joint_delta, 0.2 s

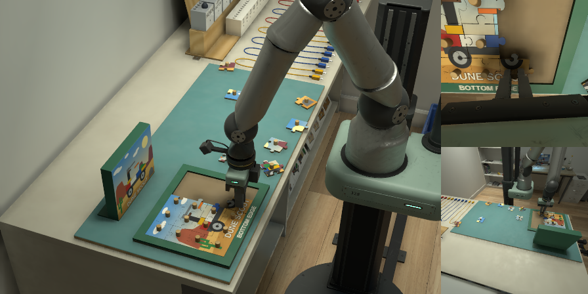R joints 37 27 -21 136 28 21 4, 236 -288 39, 0 0 -100, -100 -8 0, 11. Torso joints 515. Camera 1342 67 1115, -74 -27 -62, -34 94 -1

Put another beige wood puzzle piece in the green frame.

R500500500500500500500517
